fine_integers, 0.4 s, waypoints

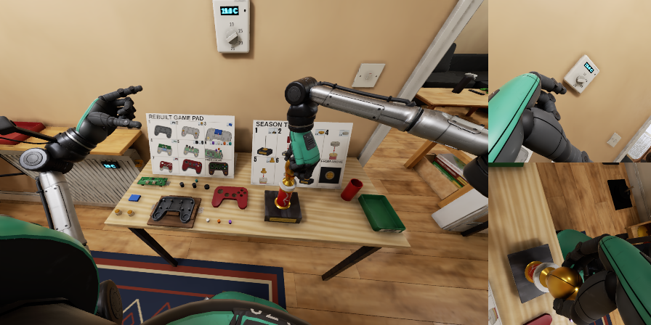R 477 -46 269, 23 29 -93, -62 -69 -37, 39, tips 15 19 124, 24 73 126, 6 73 125, -10 43 56, -22 42 50. L 412 366 451, 42 -91 8, -83 -42 -37, 72, tips 15 12 123, 15 -105 124, 6 -43 75, -10 -40 66, -22 -39 60. Base. Camera 98 19 628, 70 17 -70, 23 -97 -1
47735,-4625,26911,-25985,9873,-1576,3933,1479,1869,12404,2437,7318,12551,606,7287,12533,-1012,4282,5599,-2188,4173,5047,41227,36566,45069,13178,-12588,18431,7160,1510,1230,12299,1501,-10541,12366,607,-4319,7452,-1023,-4008,6613,-2172,-3920,6001,0,0,0

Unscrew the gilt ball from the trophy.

47839,-4497,26898,-25828,10250,-1750,2730,1467,1756,12406,2421,7428,12554,607,7402,12548,-1047,4235,5590,-2122,4090,5091,41289,36596,45075,13180,-12580,18448,7170,1503,1195,12310,1488,-10566,12416,639,-4388,7508,-1030,-4011,6588,-2151,-3921,5999,44,13,0
